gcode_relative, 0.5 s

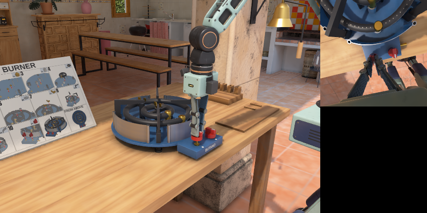R 334 279 93, 2 0 -100, 13 -99 0, 11. Base. Camera -223 879 462, 73 -59 -34, -63 -78 0

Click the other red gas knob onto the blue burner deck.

G91 G1 X-1.0 Y-0.9 Z-9.8 A0.0 B0.0 C0.0 S0.2
